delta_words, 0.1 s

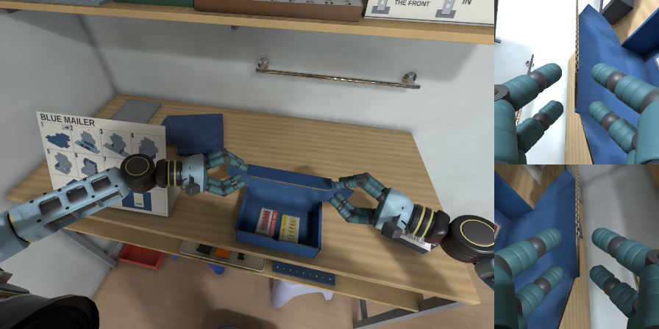R 212 420 284, -78 21 59, 11 -89 45, 23, tips 19 -20 131, 19 20 131, -19 20 131, -19 -20 131. L -19 418 338, 96 20 18, -11 89 -44, 23, tips 19 20 131, 19 -20 131, -19 -20 131, -19 19 131. Base. Camera 1498, 0 75 66, 100 0 0

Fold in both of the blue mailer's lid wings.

R right 35 up 13 near 2 tipnear 12 cw 3 tipright 1t500500500i500500500m500500500r500500500 L left 34 up 13 away 14 tipnear 11 ccw 3 tipleft 7 close 1t500500500i500500500r500501500 B500500500
